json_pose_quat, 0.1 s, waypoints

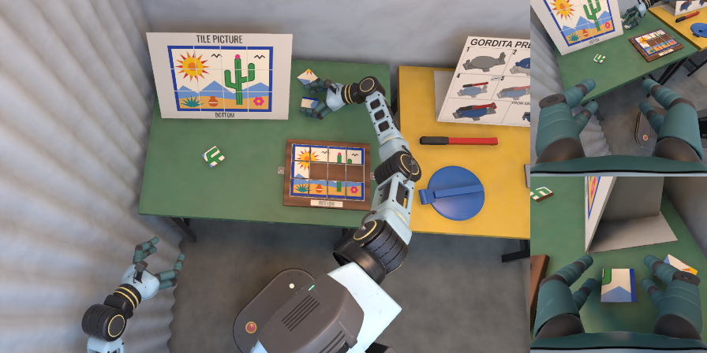R 523 -534 35, 66 47 -59, 58 -81 0, 66, tips 19 -42 131, 19 41 131, -19 42 131, -19 -41 131. L 414 114 265, 21 -79 -57, -97 -26 0, 61, tips 19 39 131, 19 -38 131, -19 -39 131, -19 39 131. Base. Camera 155 32 1368, 20 -20 -96, -70 -72 0
{"right": {"position": [0.523, -0.534, 0.035], "rotation": [0.140, -0.848, -0.273, -0.432], "gripper": 0.066, "thumb": [0.019, -0.042, 0.131], "index": [0.019, 0.041, 0.131], "middle": [-0.019, 0.042, 0.131], "ring": [-0.019, -0.041, 0.131]}, "left": {"position": [0.414, 0.114, 0.265], "rotation": [0.280, 0.703, -0.541, 0.366], "gripper": 0.061, "thumb": [0.019, 0.039, 0.131], "index": [0.019, -0.038, 0.131], "middle": [-0.019, -0.039, 0.131], "ring": [-0.019, 0.039, 0.131]}, "base": [0.000, 0.000, 0.000]}

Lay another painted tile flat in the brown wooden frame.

{"right": {"position": [0.523, -0.534, 0.025], "rotation": [0.141, -0.849, -0.274, -0.429], "gripper": 0.045, "thumb": [0.019, -0.030, 0.131], "index": [0.019, 0.029, 0.131], "middle": [-0.019, 0.029, 0.131], "ring": [-0.019, -0.029, 0.131]}, "left": {"rotation": [0.279, 0.704, -0.539, 0.369], "gripper": 0.060, "thumb": [0.019, 0.039, 0.132], "middle": [-0.019, -0.040, 0.131]}}
